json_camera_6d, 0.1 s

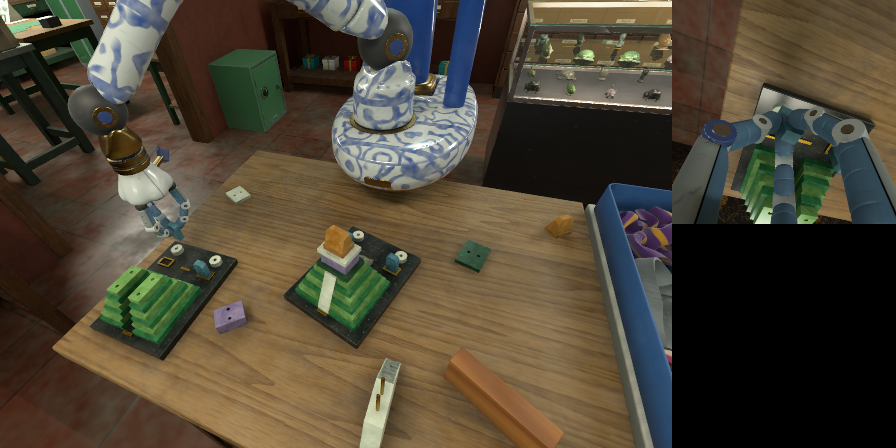R -346 4 666, 7 71 70, 85 32 -41, 9, tips 0 -11 146, 13 7 146, -11 7 146. Base. Camera 1318, -7 -72 -69
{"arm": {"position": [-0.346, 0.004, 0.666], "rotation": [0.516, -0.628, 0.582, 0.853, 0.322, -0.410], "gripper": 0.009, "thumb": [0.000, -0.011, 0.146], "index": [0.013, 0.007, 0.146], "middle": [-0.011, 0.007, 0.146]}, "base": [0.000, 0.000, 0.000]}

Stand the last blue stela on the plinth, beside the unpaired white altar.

{"arm": {"position": [-0.365, 0.038, 0.647], "rotation": [0.394, -0.657, 0.643, 0.917, 0.232, -0.325], "gripper": 0.000, "thumb": [0.000, -0.007, 0.145], "index": [0.004, 0.005, 0.143], "middle": [-0.004, 0.004, 0.143]}, "base": [0.000, 0.000, 0.000]}
